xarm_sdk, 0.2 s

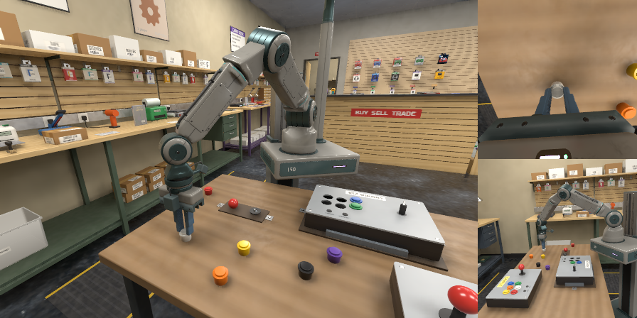R 422 -452 37, 1 0 -100, 56 83 1, 23. Base. Camera 929 -352 391, -95 10 -31, 11 99 -2
arm.set_servo_cartesian([421.9, -451.8, 36.9, 179.6, 0.4, 145.8])
arm.set_gripper_position(179)
base.move(0.0, 0.0, 0.0)

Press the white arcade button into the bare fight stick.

arm.set_servo_cartesian([422.5, -445.7, 49.1, 179.6, 0.5, 145.8])
arm.set_gripper_position(1)
